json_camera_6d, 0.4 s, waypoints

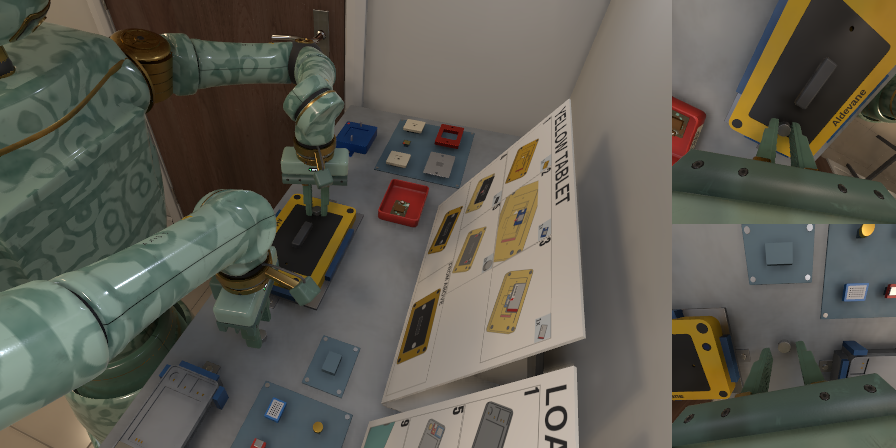R -112 149 600, 0 71 70, -18 69 -70, 34. L -36 -30 778, -1 72 69, -100 -4 2, 17. Camera 565, -1 -71 -70
{"right": {"position": [-0.112, 0.149, 0.600], "rotation": [0.984, 0.124, -0.124, -0.176, 0.692, -0.700], "gripper": 0.034}, "left": {"position": [-0.036, -0.030, 0.778], "rotation": [-0.043, 0.693, -0.719, -0.999, -0.037, 0.024], "gripper": 0.017}}

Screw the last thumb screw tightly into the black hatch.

{"right": {"position": [-0.112, 0.149, 0.600], "rotation": [0.984, 0.124, -0.124, -0.176, 0.692, -0.700], "gripper": 0.034}, "left": {"position": [-0.035, -0.031, 0.778], "rotation": [0.749, 0.468, -0.470, -0.663, 0.518, -0.540], "gripper": 0.032}}
